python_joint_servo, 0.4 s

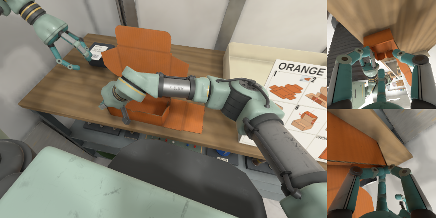R joints 74 -15 -88 95 -148 70 166, 348 338 922, 14 67 -73, -36 72 59, 0, tips 0 -2 135, 4 7 142, -5 5 146. L joints 76 79 -59 87 -101 120 -10, 418 436 1037, 4 -57 -82, 96 25 -12, 61, tips 0 38 147, 34 -19 147, -33 -19 146. Torso joints 340. Base. Head 19 55. Camera 91 26 1363, 54 18 -82, 32 -95 0
right.servo_j([1.289, -0.257, -1.541, 1.656, -2.589, 1.229, 2.894])
right.gripper.move(0.000)
right.move_thumb(0.000, -0.002, 0.135)
right.move_index(0.004, 0.007, 0.142)
right.move_middle(-0.005, 0.005, 0.146)
left.servo_j([1.319, 1.375, -1.027, 1.519, -1.759, 2.103, -0.181])
left.gripper.move(0.061)
left.move_thumb(0.000, 0.038, 0.147)
left.move_index(0.034, -0.019, 0.147)
left.move_middle(-0.033, -0.019, 0.146)
torso.move(0.340)
base.move(0.000, 0.000, 0.000)
head.move(0.325, 0.966)

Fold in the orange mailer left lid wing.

right.servo_j([1.280, -0.259, -1.551, 1.640, -2.589, 1.225, 2.890])
right.gripper.move(0.018)
right.move_thumb(0.000, 0.001, 0.135)
right.move_index(-0.018, -0.010, 0.123)
right.move_middle(0.024, -0.014, 0.119)
left.servo_j([1.376, 1.266, -1.038, 1.361, -1.756, 2.167, -0.538])
left.gripper.move(0.060)
left.move_index(0.033, -0.019, 0.147)
left.move_middle(-0.034, -0.019, 0.146)
